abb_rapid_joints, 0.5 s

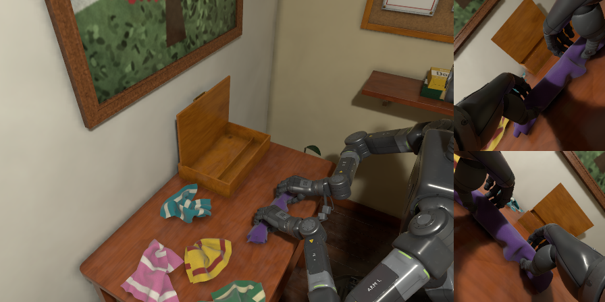R joints 54 24 -86 117 -13 -88 75, 463 -7 35, 48 -5 -87, 86 20 47, 33, tips 17 23 124, 21 73 126, 4 68 126, -13 63 122, -28 65 110. L joints 44 53 -70 124 -5 -53 63, 479 143 35, 48 -4 -88, -80 38 -46, 33, tips 17 -23 124, 21 -73 125, 4 -68 126, -13 -63 122, -27 -65 109. Torso joints 263. Camera 237 894 982, 37 -69 -62, -88 -47 0
T_ROB_R: MoveAbsJ [54.2,23.6,-86.0,117.0,-13.0,-88.0,75.0], vmax, fine, tool0;
T_ROB_R: g_MoveTo 32.9;
T_ROB_R: Set_thumb [17.1,23.1,124.2];
T_ROB_R: Set_index [20.8,73.5,125.7];
T_ROB_R: Set_middle [4.0,68.5,125.6];
T_ROB_R: Set_ring [-12.7,63.3,122.0];
T_ROB_R: Set_little [-27.9,65.0,109.6];
T_ROB_L: MoveAbsJ [43.7,53.0,-69.9,124.0,-5.4,-53.1,63.0], vmax, fine, tool0;
T_ROB_L: g_MoveTo 32.5;
T_ROB_L: Set_thumb [17.3,-22.7,124.2];
T_ROB_L: Set_index [21.2,-72.8,125.3];
T_ROB_L: Set_middle [3.9,-67.6,126.0];
T_ROB_L: Set_ring [-12.5,-62.9,121.6];
T_ROB_L: Set_little [-27.4,-64.6,109.5];
Set_torso [262.6];

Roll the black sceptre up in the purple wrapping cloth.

T_ROB_R: MoveAbsJ [54.9,23.6,-83.5,116.5,-6.6,-87.2,73.4], vmax, fine, tool0;
T_ROB_R: g_MoveTo 17.9;
T_ROB_R: Set_thumb [17.1,43.2,119.2];
T_ROB_R: Set_index [20.7,59.5,122.7];
T_ROB_R: Set_middle [4.6,60.3,123.6];
T_ROB_R: Set_ring [-12.7,63.1,121.9];
T_ROB_R: Set_little [-27.8,64.9,109.6];
T_ROB_L: MoveAbsJ [47.0,52.5,-70.5,123.2,2.6,-54.5,60.0], vmax, fine, tool0;
T_ROB_L: g_MoveTo 16.5;
T_ROB_L: Set_thumb [17.4,-44.1,118.0];
T_ROB_L: Set_index [21.1,-61.1,122.6];
T_ROB_L: Set_middle [4.4,-59.5,123.0];
T_ROB_L: Set_ring [-12.5,-63.2,121.3];
T_ROB_L: Set_little [-27.4,-64.4,109.5];
